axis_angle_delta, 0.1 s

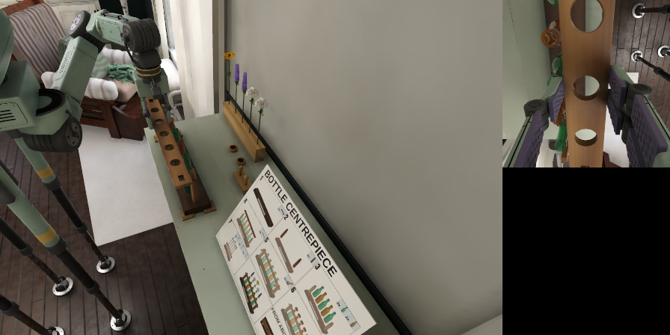R 514 -51 263, 0 0 -100, -100 -1 0, 43. Base. Camera 444 -812 781, 33 63 -70, 91 -41 6

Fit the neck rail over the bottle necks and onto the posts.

position: 0.2 -0.2 -0.1; rotation: -0.07 0.91 -0.42 0.3; gripper: 3.4
base: -1.7 1.4 0.0
